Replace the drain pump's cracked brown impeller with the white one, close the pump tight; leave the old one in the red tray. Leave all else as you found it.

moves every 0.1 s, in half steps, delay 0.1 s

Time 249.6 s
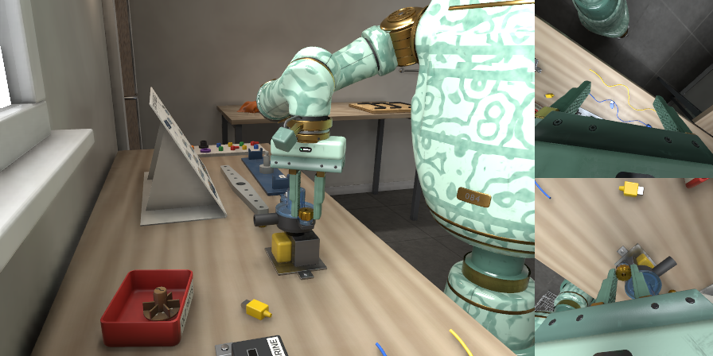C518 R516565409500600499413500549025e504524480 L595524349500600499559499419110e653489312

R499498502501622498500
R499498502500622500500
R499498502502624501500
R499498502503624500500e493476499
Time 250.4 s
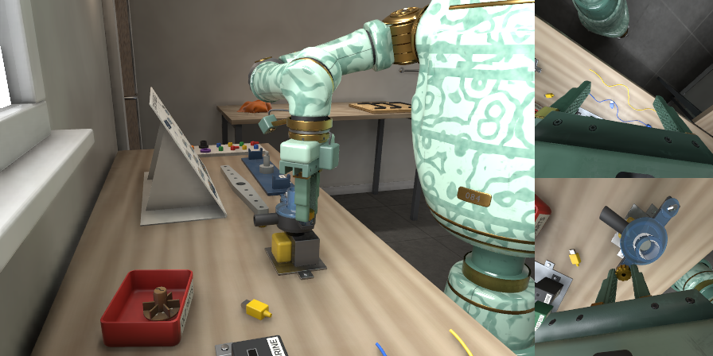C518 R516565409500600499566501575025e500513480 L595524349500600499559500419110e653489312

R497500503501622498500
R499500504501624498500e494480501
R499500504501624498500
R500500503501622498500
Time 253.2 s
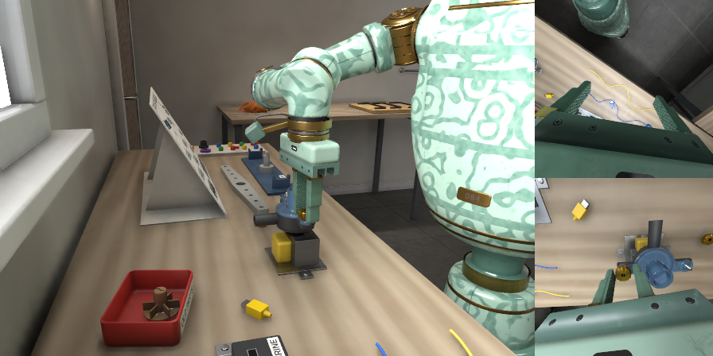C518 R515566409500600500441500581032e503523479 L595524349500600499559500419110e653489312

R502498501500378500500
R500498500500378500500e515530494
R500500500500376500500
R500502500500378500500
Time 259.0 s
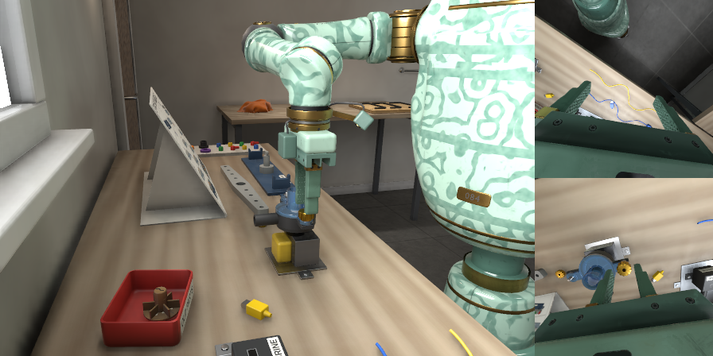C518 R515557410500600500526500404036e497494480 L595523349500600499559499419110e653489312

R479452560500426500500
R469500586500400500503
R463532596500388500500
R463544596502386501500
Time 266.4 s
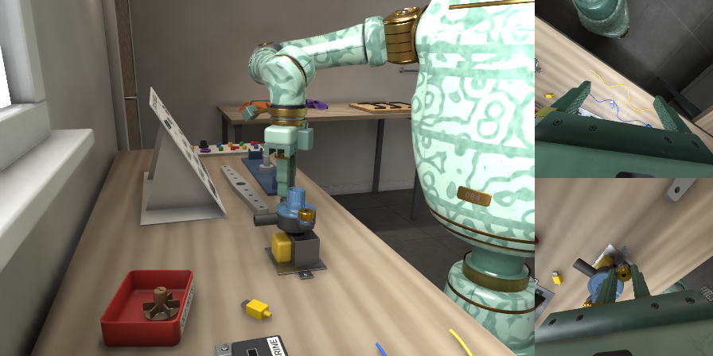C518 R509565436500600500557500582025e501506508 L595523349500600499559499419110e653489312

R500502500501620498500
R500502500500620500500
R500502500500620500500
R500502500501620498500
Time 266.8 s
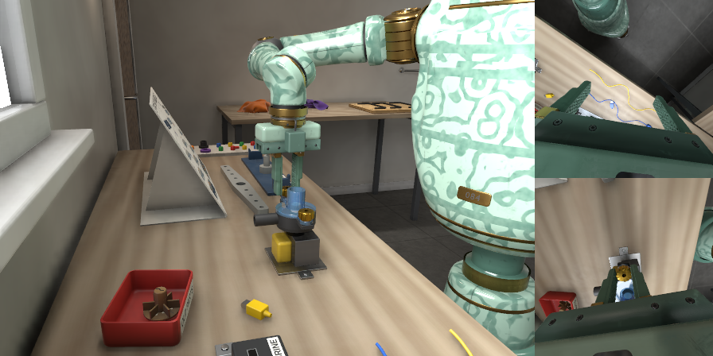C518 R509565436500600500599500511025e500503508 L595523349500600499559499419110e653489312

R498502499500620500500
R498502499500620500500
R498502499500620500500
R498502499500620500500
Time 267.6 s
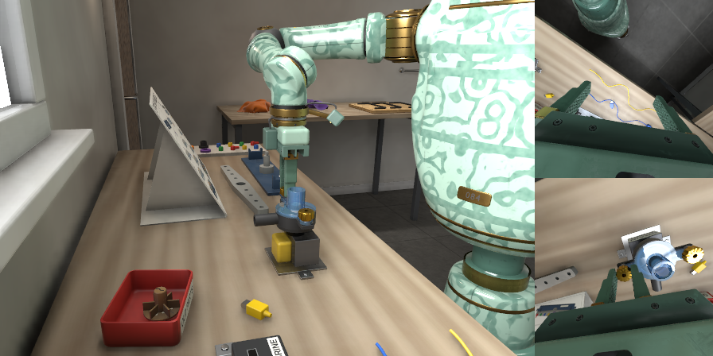C518 R509565436500600500496500400025e499498506 L595523349500600499559499419110e653489312

R498502499500574500500
hold
R497502500500506500500
hold
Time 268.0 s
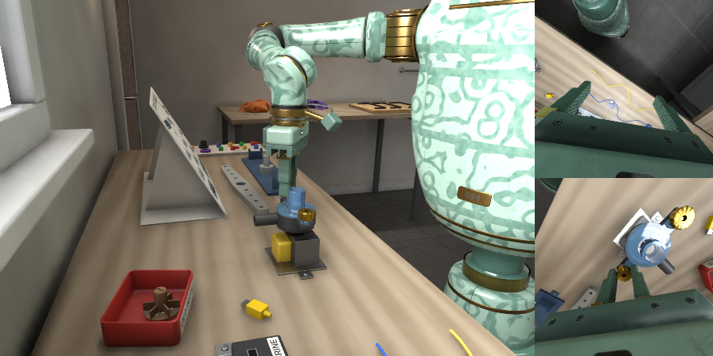C518 R509565436500600500465500406025e499496506 L595523349500600499559500419110e653489312

hold
hold
R497502500500492500510
R497502500500454500507
R497502500500410500500
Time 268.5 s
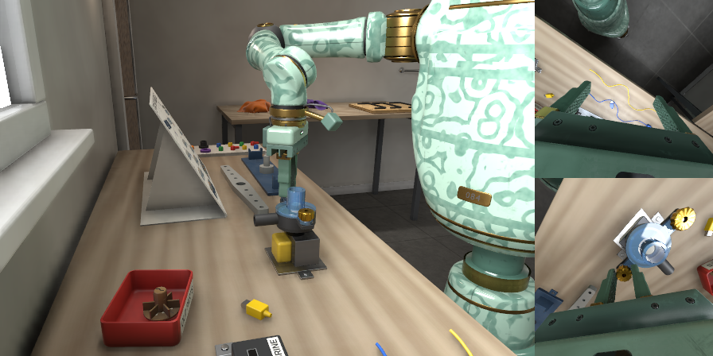C518 R509565436500600500478500402032e499497506 L595524349500600499559500419110e653489312

R502500501500388500500
R502498501500384500500
R502498501500384500500
R500498500500382500500
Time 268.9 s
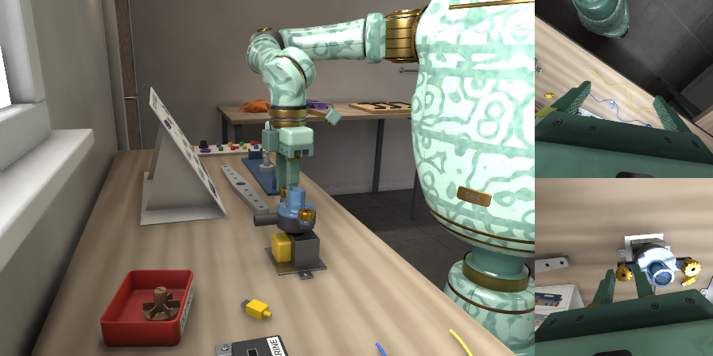C518 R509565436500600500557500418032e500500507 L595523349500600499559500419110e653489312

R500500500500382500500
R500500500500382500500
R500500500500384500500
R502500501500384500500
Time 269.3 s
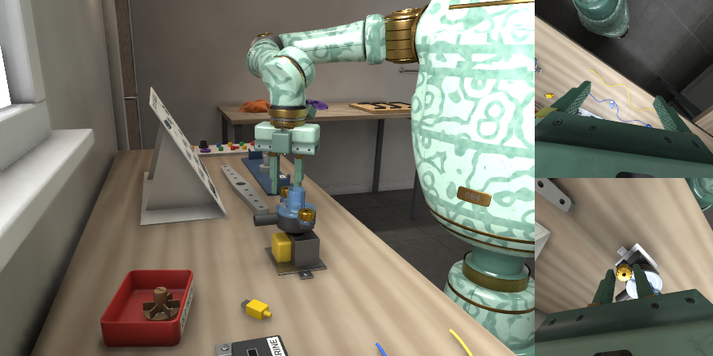C518 R509565436500600500599500489032e500503507 L595523349500600499559500419110e653489312

R502498501500382500500
R502498501500382500500
R500500500500384500500
R500500500500384500500
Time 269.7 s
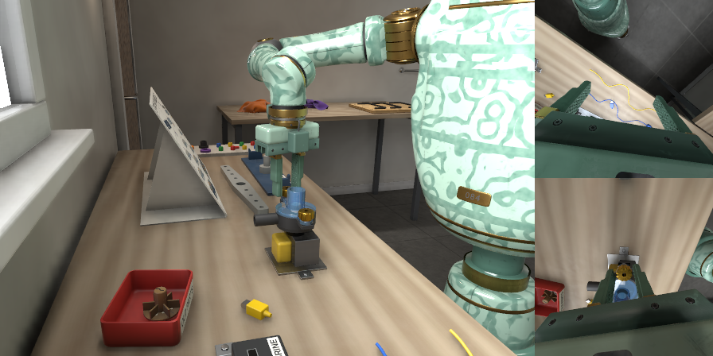C518 R509565436500600501573500568032e500505507 L595523349500600499559500419110e653489312

R500498500498382499500
R500500500498382499500
R500500500499384502500
R500498500499384502500
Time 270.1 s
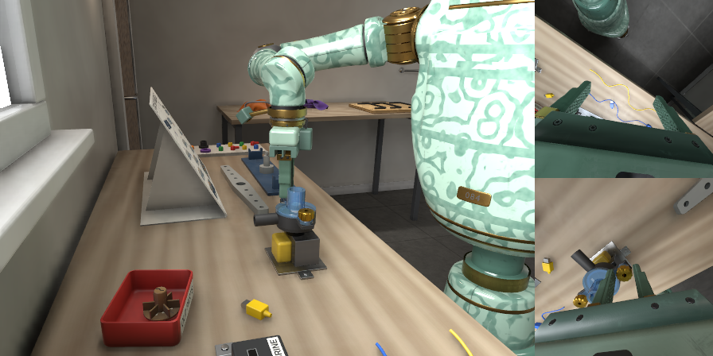C518 R509565436500600500497500600032e501508507 L595523349500600499559499419110e653489312

R502498501500382500500
R502500501500382500500
R500500500498384499500
R500500500498384499500
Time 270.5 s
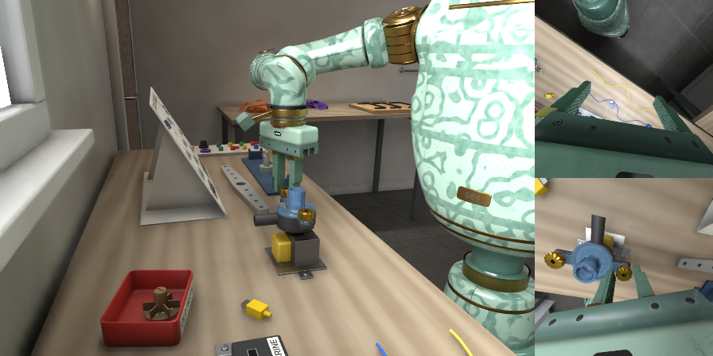C518 R509565436500600500423500563032e502512508 L595523349500600499559500419110e653489312

R500500500500382500500
R502500501500382500500
R500498500498384499500e507524501
R500498500498392499500
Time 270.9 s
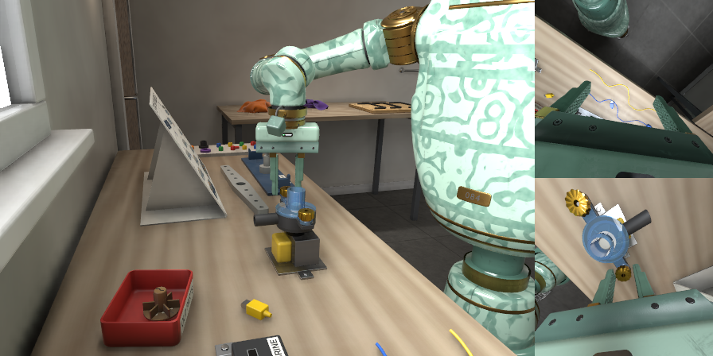C518 R509565436500600500401500483032e503516507 L595524349500600499559500419110e653489312

R500500500499430502500
hold
R502498501500496500500
hold
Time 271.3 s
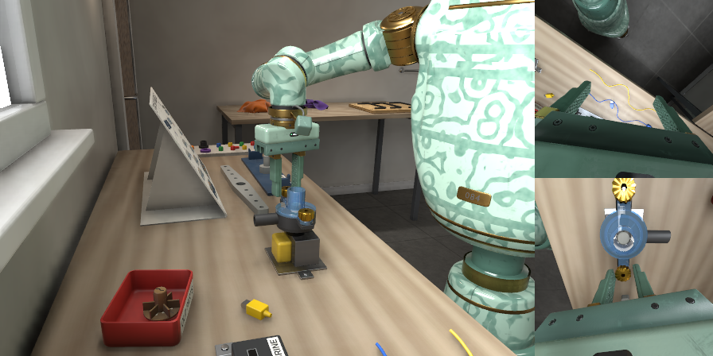C518 R509565436500600500412500453032e504517507 L595523349500600499559500419110e653489312

hold
R500500500500550500468
R500500500500600500500
R497500500502622501500
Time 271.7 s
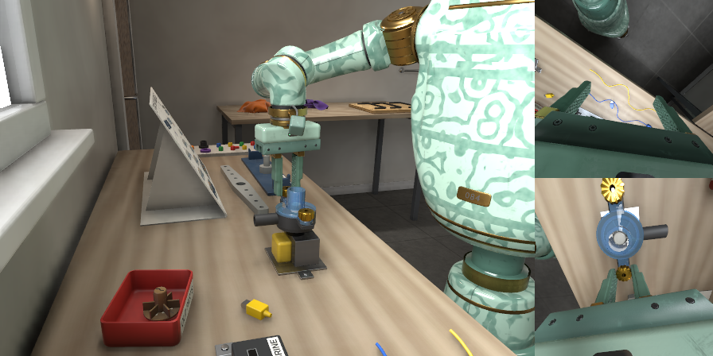C518 R509565436500600500401500486025e503516508 L595523349500600499559500419110e653489312

R499500502502622501500
R499500502502622501500
R499500502502622501500
R499500502502624501500
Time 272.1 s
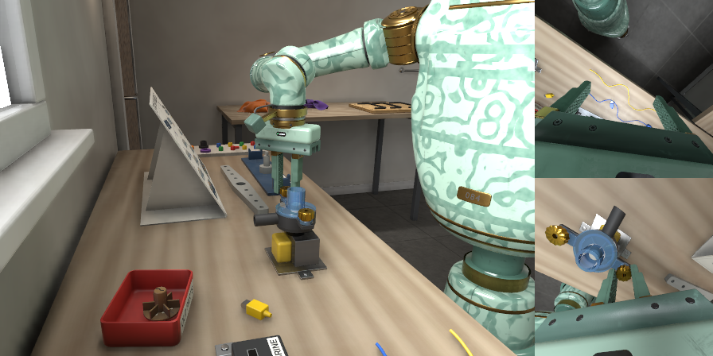C518 R509565436500600500427500568025e502512508 L595523349500600499559499419110e653489312

R500500500502624501500
R500500500502622501500
R500500500503622500500
R500500500501622498500
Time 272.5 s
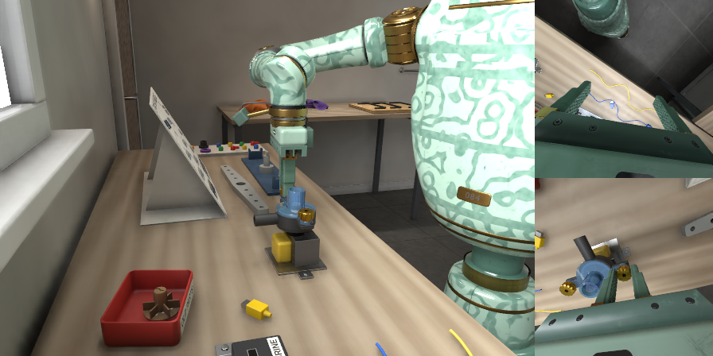C518 R509565436500600500508500600025e501508508 L595523349500600499559499419110e653489312

R500500500501622498500
R500500500503622500500
R498500499502622501500
R498500499500622500500
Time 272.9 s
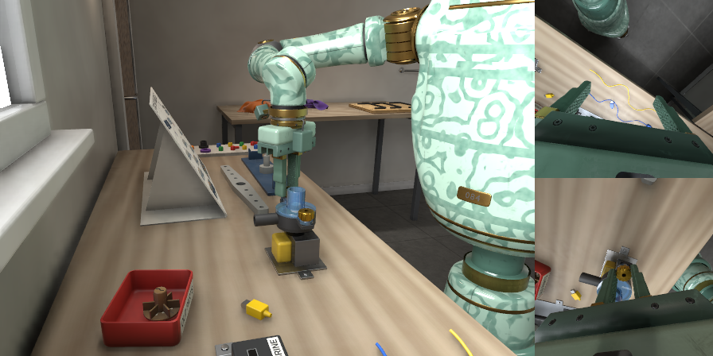C518 R509565436500600500582500557025e500505507 L595523349500600499559499419110e653489312

R498500499500624500500
R498500499500624500500
R498500499500622500500
R498500499500622500500
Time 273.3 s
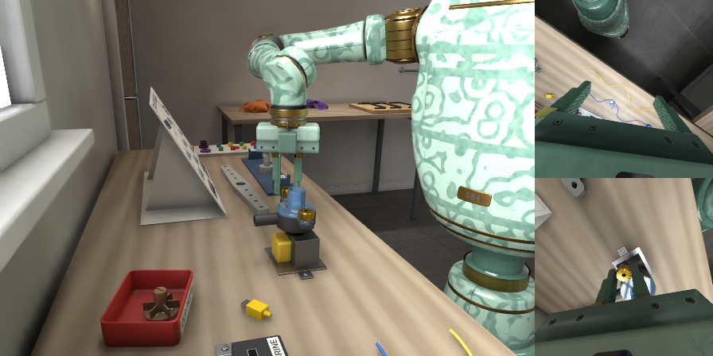C518 R509565436500600500596500471025e500502507 L595523349500600499559499419110e653489312

R498500499500622500500
R498500499500622500500
R497500497500622500500
R496500499500622500500
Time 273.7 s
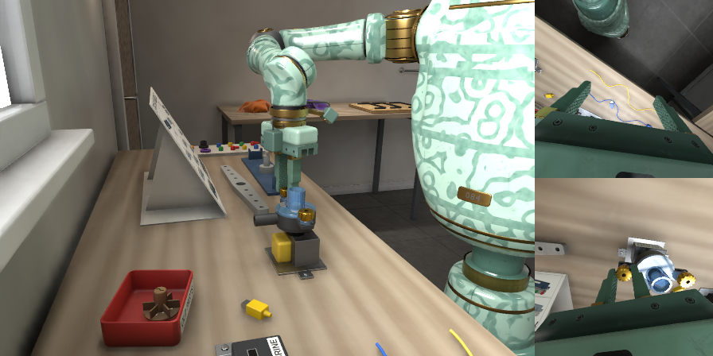C518 R509565436500600500538500407025e499499507 L595523349500600499559499419110e653489312

R496500499500606500510
R497500500500524500507
R497500500500434500500
R500500500500388500500
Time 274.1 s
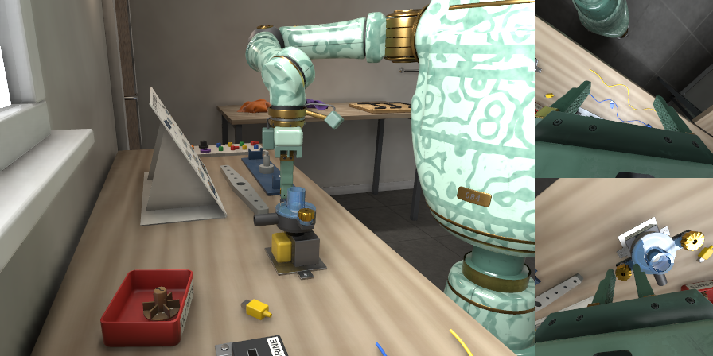C518 R508565436500600500518500402032e499498506 L595524349500600499559499419110e653489312

R503498500500378500500
R503498500500376500500
R502500501500376500500
R500500500500378500500
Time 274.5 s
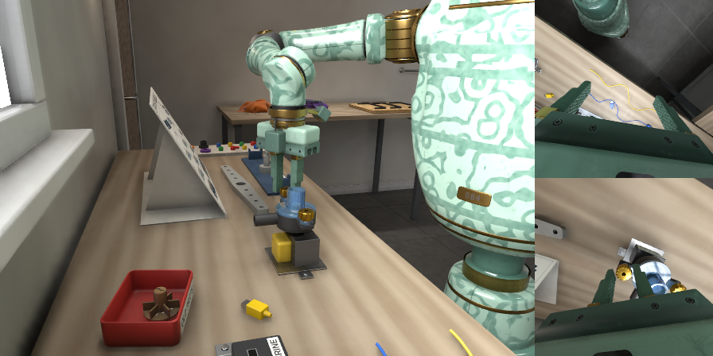C518 R509565436500600500588500453032e500501507 L595524349500600499559500419110e653489312

R500500500500378500500
R502500501500378500500
R502500501498378499500
R500500500498378499500
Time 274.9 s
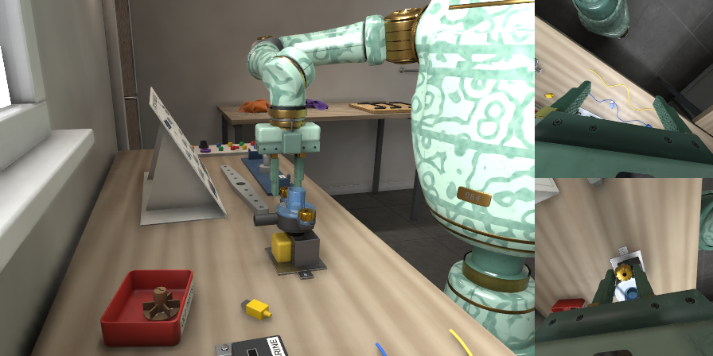C518 R509565436500600500592500539032e500504507 L595524349500600499559500419110e653489312

R500498500500378500500
R500498500499378502500
R502500501499378502500
R502500501500378500500
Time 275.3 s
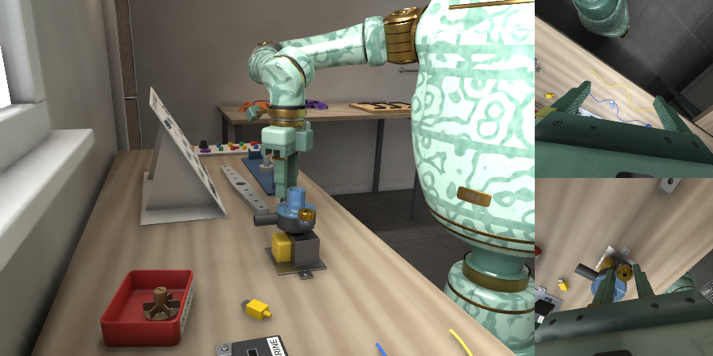C518 R508565436500600500528500596032e501507508 L595524349500600499559500419110e653489312

R500500500500376500500
R500500500500378500500
R500500500500378500500
R500498500498378499500
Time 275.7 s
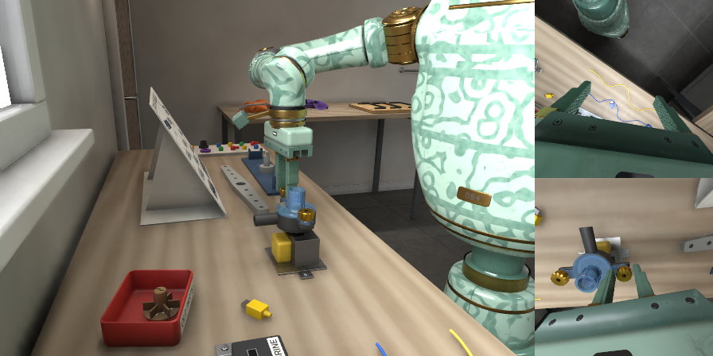C518 R508565436500600501443499582032e502510507 L595524349500600499559500419110e653489312

R502498501498378499500
R502500501499378502500
R500500500499378502500
R500500500500376500500e507524498
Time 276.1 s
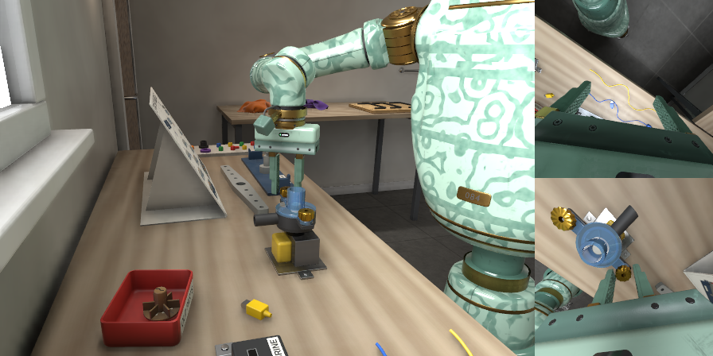C518 R508565436499600500400499507032e503514508 L595523349500600499559500419110e653489312

R502500501500386500500
R503500500498428499500
R500498500500472500500
hold
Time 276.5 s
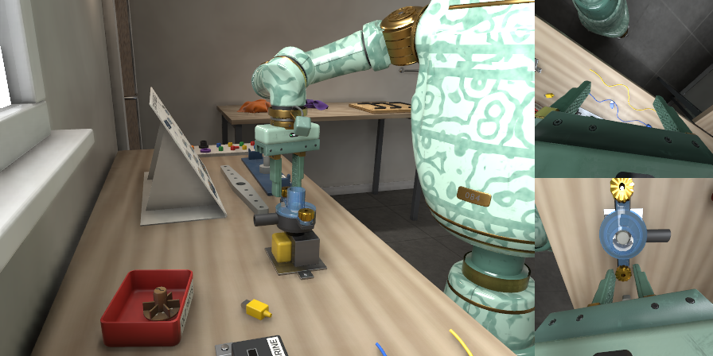C518 R509565436500600500412500453032e504517507 L595523349500600499559499419110e653489312

R500500500
R502500501500510500468
R502500501500550500500
R497498500500594500500
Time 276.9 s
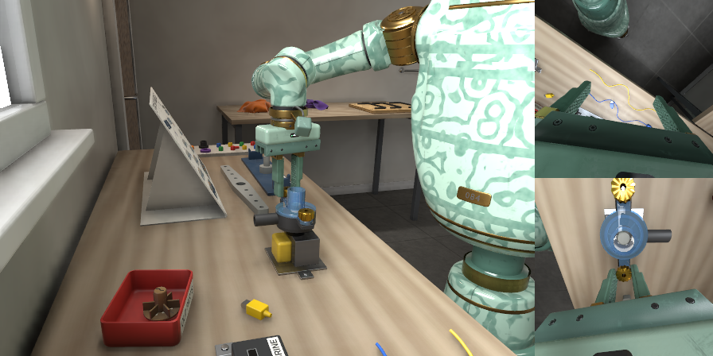C518 R509565436500600500406500466025e503516507 L595524349500600499559500419110e653489312

R497498500500618500500
R499498502502624501500
R499498502502624501500
R499498502502622501500
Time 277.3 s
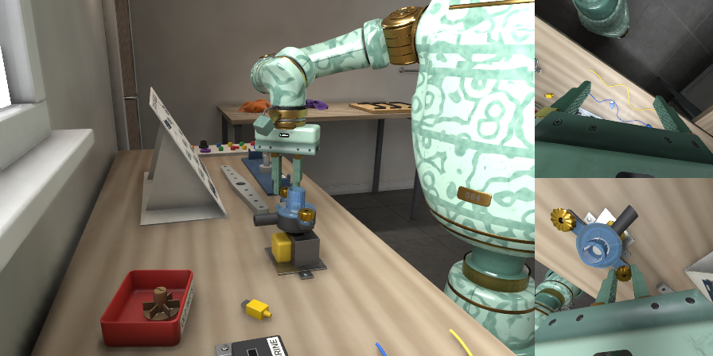C518 R509565436500600500414500551025e502512508 L595524349500600499559499419110e653489312

R499498502502622501500
R500498500502622501500
R500498500502622501500
R500500500501622498500
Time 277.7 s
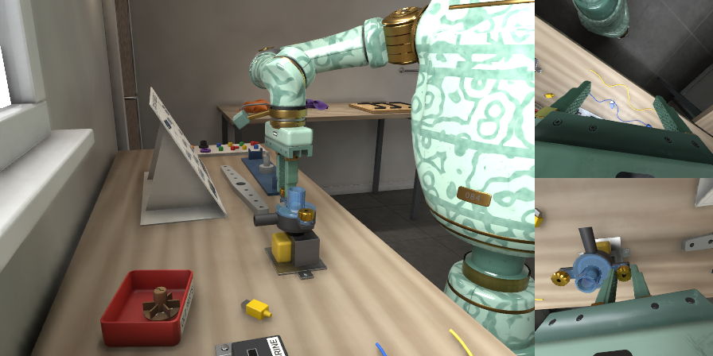C518 R509565436500600500485500599025e501509508 L595523349500600499559499419110e653489312

R500500500501624498500
R500500500503624500500
R500500500503622500500
R500500500501622498500
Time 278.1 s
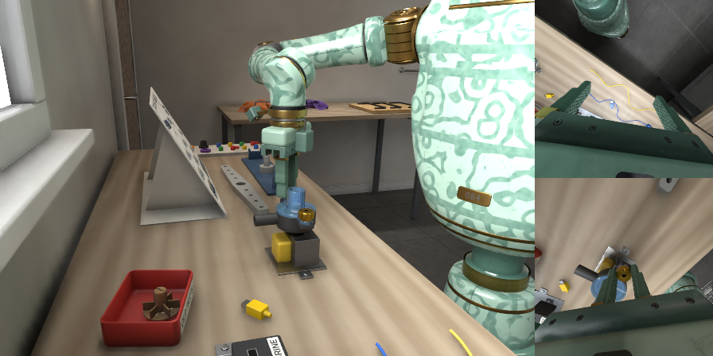C518 R509565436500600500568500573025e501506508 L595523349500600499559499419110e653489312

R498500499500622500500
R498500499501622498500
R498500499501622498500
R498500499500622500500
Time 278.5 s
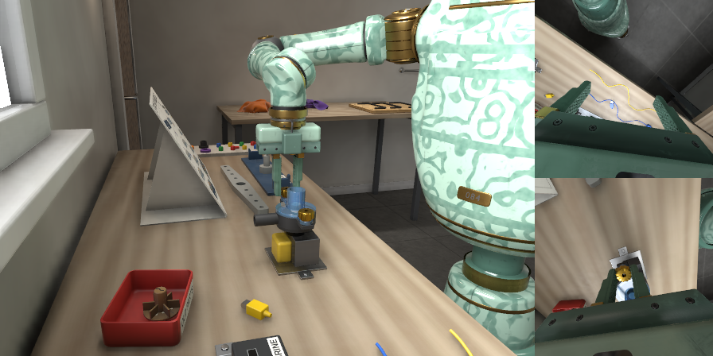C518 R509565436500600500600500493025e500503507 L595523349500600499559499419110e653489312

R498500499500622500500
R498500499500622500500
R497500497500622500500
R497500497501624498500
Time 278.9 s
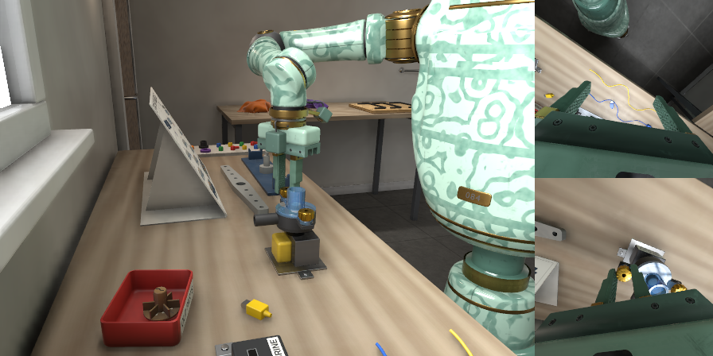C518 R509565436500600500557500418025e500500507 L595523349500600499559500419110e653489312

R496500499500624500500
R496500499502606501510
R496500499502524501507
R496500499499434502500
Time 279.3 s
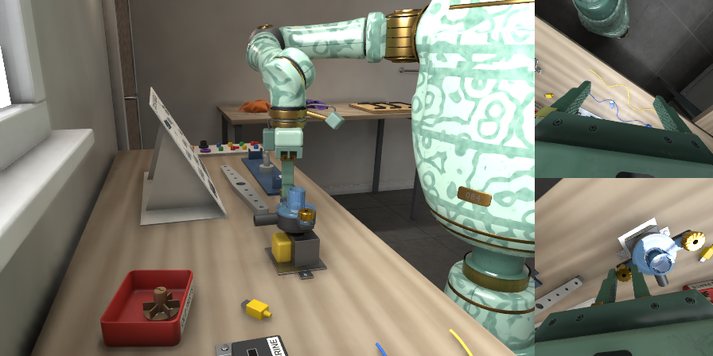C518 R508565436500600500499500400032e499498506 L595524349500600499559500419110e653489312

R502500501500386500500
R503498503500376500500
R503498500500376500500
R500500500500378500500
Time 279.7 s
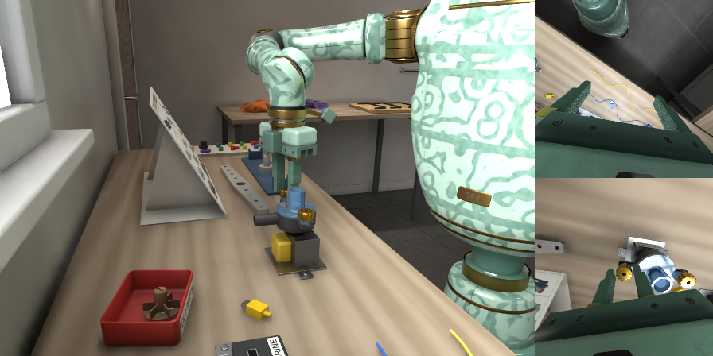C518 R509565436500600500575500434032e500500507 L595523349500600499559500419110e653489312

R500500500500378500500
R500500500498378499500
R502500501498378499500
R502498501500378500500
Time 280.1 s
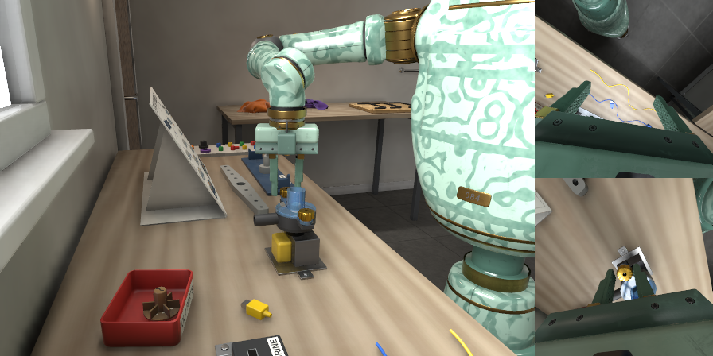C518 R508565436500600500599500517032e500504507 L595523349500600499559500419110e653489312

R502498501499378502500
R501500498499378502500
R500500500500378500500
R500500500500378500500
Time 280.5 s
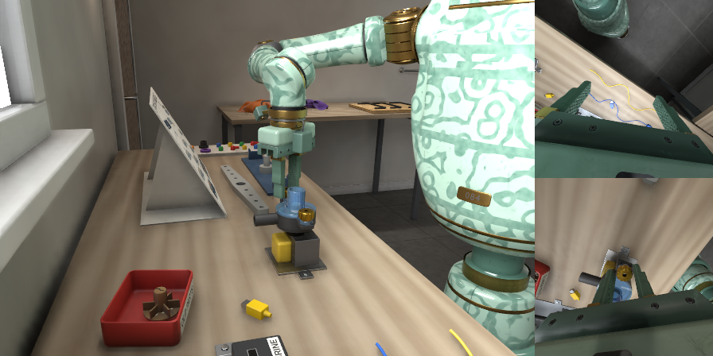C518 R509565436500600500549500587032e501507507 L595523349500600499559500419110e653489312

R500500500498378499500
R502500501500378500500
R502498501499378502500
R500498500497376500500
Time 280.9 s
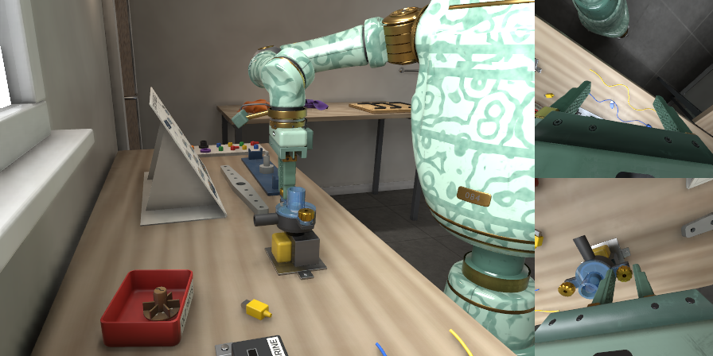C518 R509565436500600500463500593032e501510507 L595524349500600499559500419110e653489312

R500500500500378500500
R500500500500378500500
R502500501500378500500
R502500501498378499500
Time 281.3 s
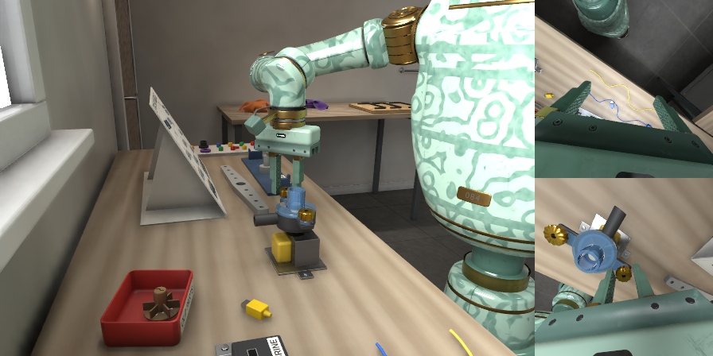C518 R508565436500600500404500529032e502513507 L595524349500600499559500419110e653489312

R502500501498378499500e507526501
R500500500500386500500
R500500500499426502500
hold
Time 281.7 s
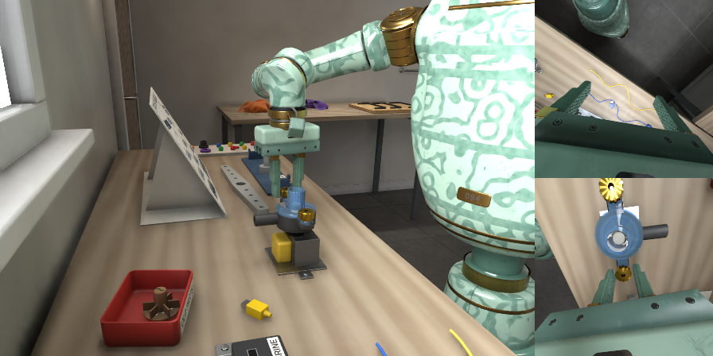C518 R509565436500600500411500455032e503517507 L595523349500600499559500419110e653489312

R502498501500496500500
hold
R500500500
R500500500500508500468
